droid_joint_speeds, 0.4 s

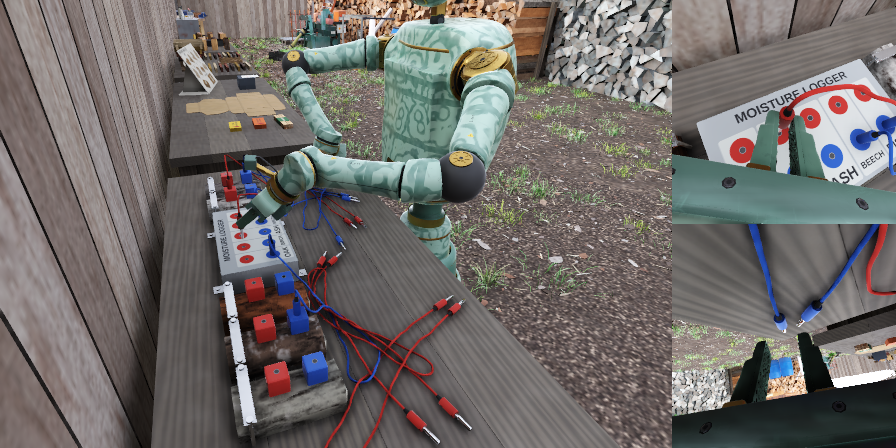R joints 92 22 -134 117 130 -116 70, 250 -267 55, -30 -71 -64, 92 -40 1, 28. L joints 62 47 -67 91 76 -49 18, 616 200 135, 60 -42 -69, -60 -80 -3, 12. Torso joints 382. Base. Camera 675 979 578, -29 -81 -51, -94 33 0

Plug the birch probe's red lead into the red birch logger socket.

[0.00, 0.00, 0.00, 0.00, 0.00, 0.00, 0.00, 0.74, -0.04, -0.01, 0.00, -0.03, -0.02, 0.07, -0.05, 1.00, 0.000, 0.000, 0.000, 0.000]
